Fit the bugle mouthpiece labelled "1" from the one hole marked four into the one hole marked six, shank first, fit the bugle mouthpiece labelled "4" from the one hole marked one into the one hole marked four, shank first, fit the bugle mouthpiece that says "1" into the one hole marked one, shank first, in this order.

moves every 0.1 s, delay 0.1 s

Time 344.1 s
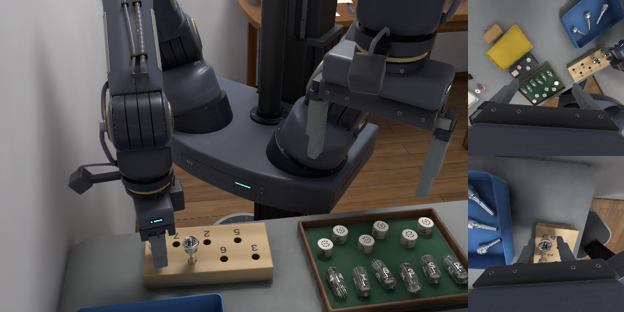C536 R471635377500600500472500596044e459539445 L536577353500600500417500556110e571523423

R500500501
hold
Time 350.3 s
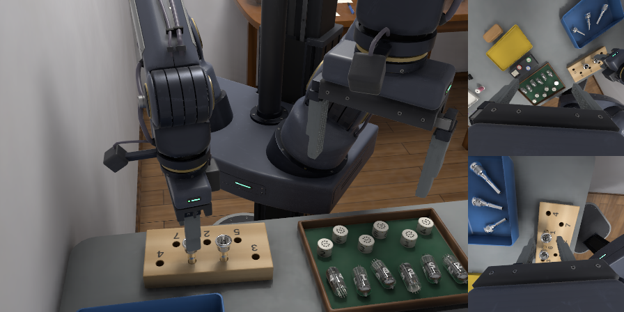C536 R484626378500600500473500596044e465537447 L536577353500600500417500556110e571523423

R499515502
R499519501e496507492
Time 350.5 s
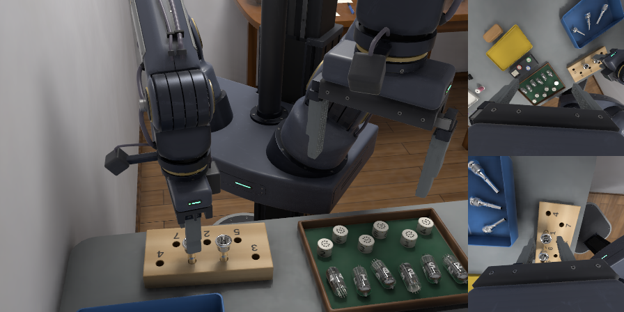C536 R484628378500600500473500596044e466537447 L536577353500600500417500556110e571523423

R500516501e496506493
R500509501e499503496
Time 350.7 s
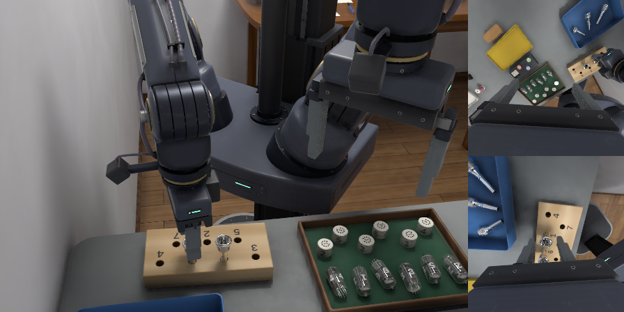C536 R484633378499600500473499596044e465539445 L536577353500600500417500556110e571523423

R500504502e500501499
Re500501499
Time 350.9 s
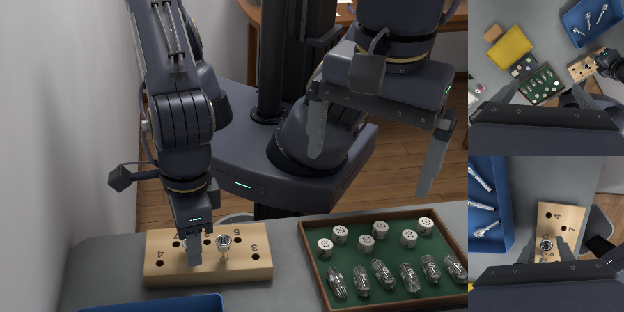C536 R484635378500600500473500596044e465539444 L536577353500600500417500556110e571523423

hold
R500499501500499499468
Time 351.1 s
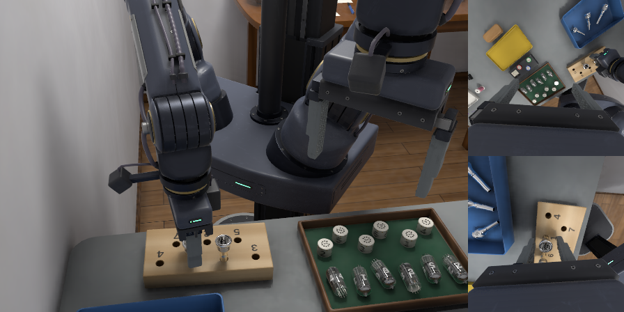C536 R484635378499600500473500596044e465539444 L536577353500600500417500556110e571523423

hold
hold
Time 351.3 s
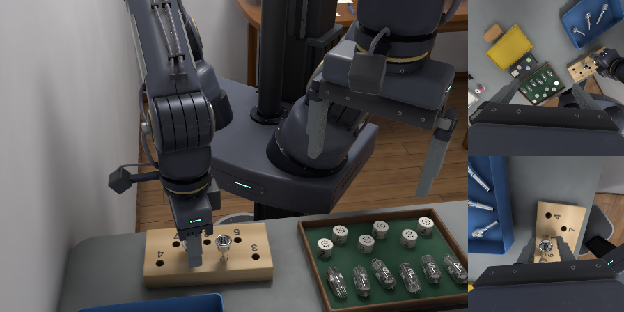C536 R484635378500600500472500596044e464539444 L536577353500600500417500556110e571523423

hold
hold
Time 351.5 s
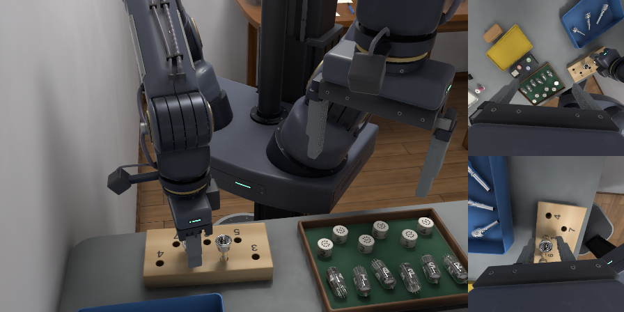C536 R484635378500600500472500596042e464539444 L536577353500600500417500556110e571523423

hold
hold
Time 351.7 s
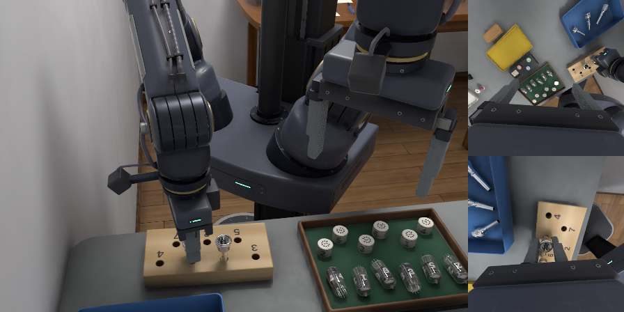C536 R484635378500600500472500596025e464539444 L536577353500600500417500556110e571523423

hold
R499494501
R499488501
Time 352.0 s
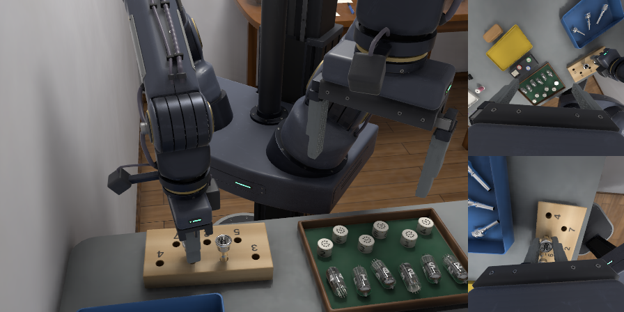C536 R484635378500600500472500596025e464539444 L536577353500600500417500556110e571523423

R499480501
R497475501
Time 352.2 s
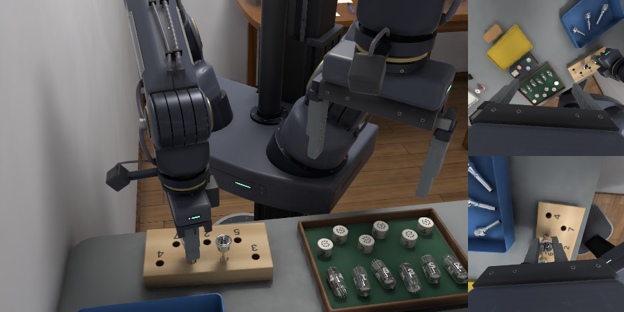C536 R484633378500600500472500596026e464539445 L536577353500600500417500556110e571523423

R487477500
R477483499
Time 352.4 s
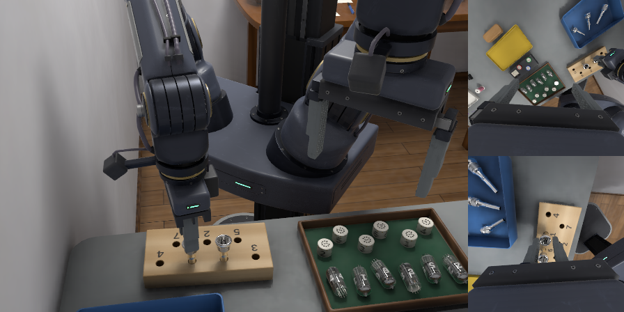C536 R483626378500600500472500596023e462536448 L536577353500600500417500556110e571523423

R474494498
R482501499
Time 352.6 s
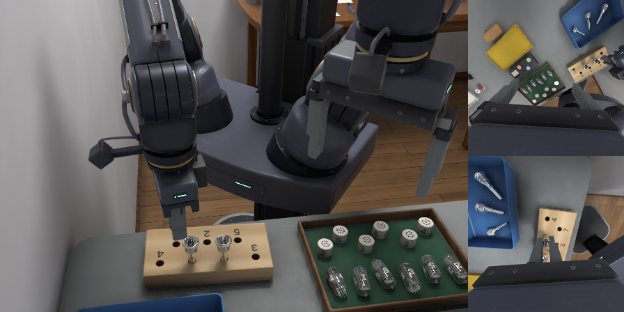C536 R478624377500600500472500596012e461536448 L536577353500600500417500556110e571523423

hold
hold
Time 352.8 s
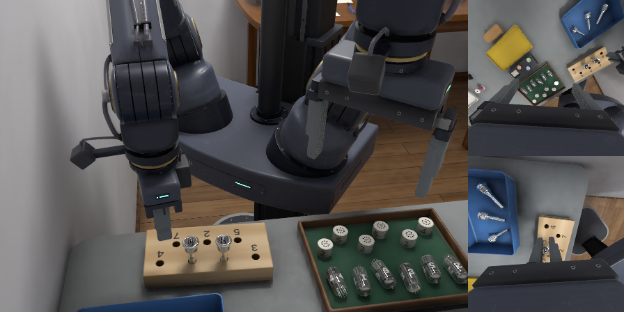C536 R474624377501600500472500596012e459536448 L536577353500600500417500556110e571523423

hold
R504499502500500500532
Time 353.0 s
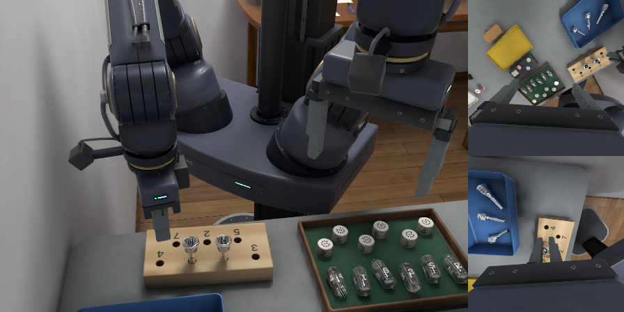C536 R474624377500600500472500596012e459536448 L536577353500600500417500556110e571523423

R510499502
R518501502
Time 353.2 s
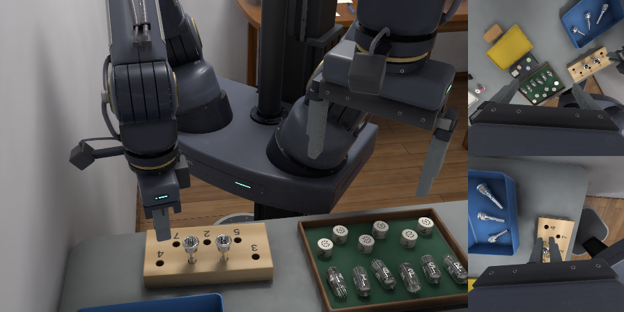C536 R475624377500600500472500596012e459536448 L536577353500600500417500556110e571523423

R522502503
R517503503499501500500
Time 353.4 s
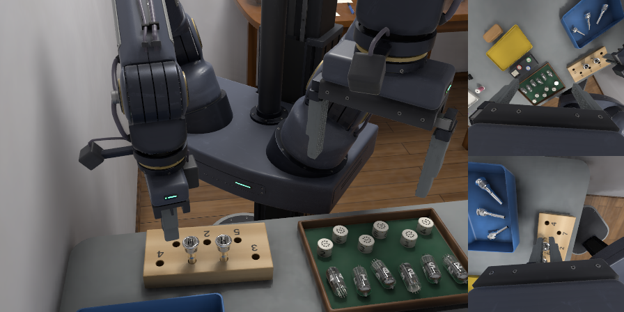C536 R478625377500600500472500596016e461536448 L536577353500600500417500556110e571523423

R511505502
R505504501500500500500
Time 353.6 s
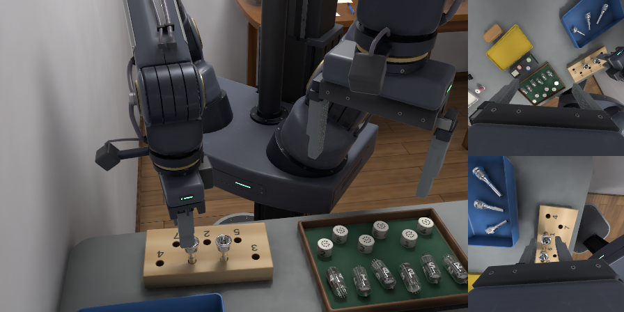C536 R482625378500600500472500596044e463536448 L536577353500600500417500556110e571523423

hold
hold
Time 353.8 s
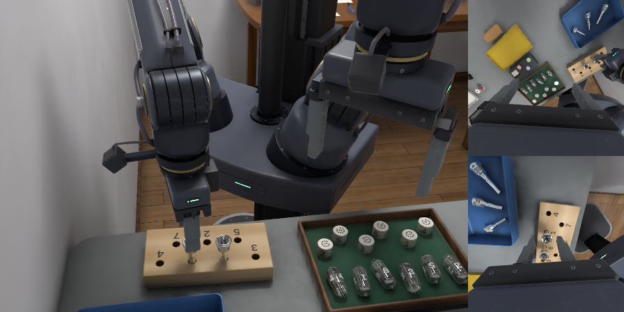C536 R484627377500600500472500596044e464537447 L536577353500600500417500556110e571523423

hold
hold
R500504502
